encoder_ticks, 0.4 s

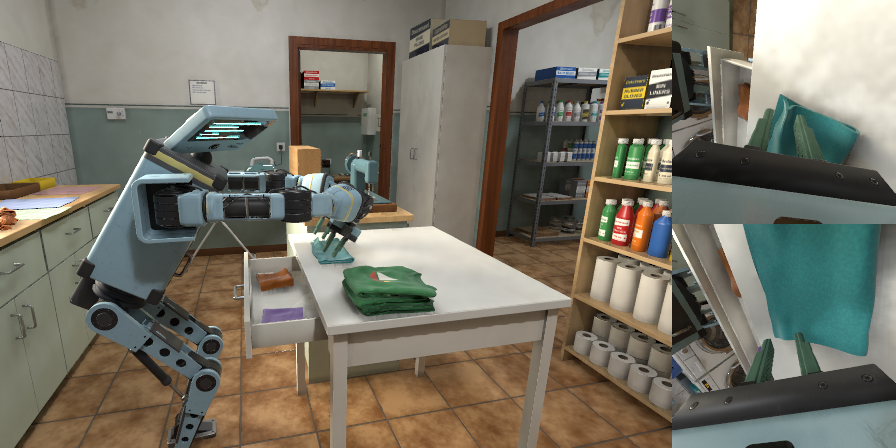R joints 122 11 -98 50 117 -108 -46, 555 -115 864, -53 2 -85, 85 -4 -53, 30. L joints 120 7 -95 42 -69 112 -55, 568 112 865, -52 2 -85, 85 -4 -52, 30. Torso joints 341. Base. Camera 244 -1366 1291, 25 94 -25, 97 -26 1
3434,2176,935,2622,3375,819,1522,30,3418,2123,972,2526,1258,3325,1427,30,341,0,0,2048

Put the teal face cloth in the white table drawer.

3437,2180,937,2631,3377,819,1528,30,3420,2127,974,2534,1260,3326,1432,30,341,0,0,2048
